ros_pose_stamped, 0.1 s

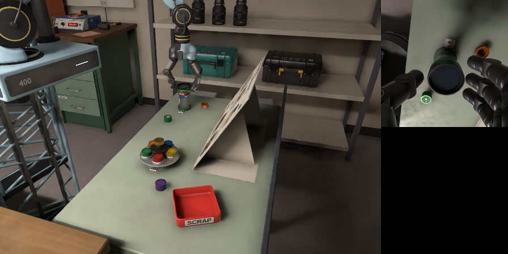R 356 501 116, 1 -1 -100, 92 38 0, 67, tips 0 -46 176, 30 44 178, 0 45 178, -30 44 178. Camera 960 -489 553, -44 76 -49, 87 50 -1
pose: {position: {x: 0.3564, y: 0.5012, z: 0.1156}, orientation: {x: 0.556, y: 0.831, z: -0.002, w: 0.005}}
gripper: {position: 0.0671}
thumb: {thumb_x: 0.0000, thumb_y: -0.0457, thumb_z: 0.1758}
index: {index_x: 0.0303, index_y: 0.0435, index_z: 0.1782}
middle: {middle_x: 0.0000, middle_y: 0.0447, middle_z: 0.1782}
ring: {ring_x: -0.0303, ring_y: 0.0437, ring_z: 0.1783}

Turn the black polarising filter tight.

pose: {position: {x: 0.3573, y: 0.5002, z: 0.1158}, orientation: {x: 0.353, y: 0.936, z: -0.003, w: 0.002}}
gripper: {position: 0.0672}
thumb: {thumb_x: 0.0000, thumb_y: -0.0455, thumb_z: 0.1758}
index: {index_x: 0.0303, index_y: 0.0432, index_z: 0.1775}
middle: {middle_x: 0.0000, middle_y: 0.0448, middle_z: 0.1782}
ring: {ring_x: -0.0303, ring_y: 0.0437, ring_z: 0.1784}
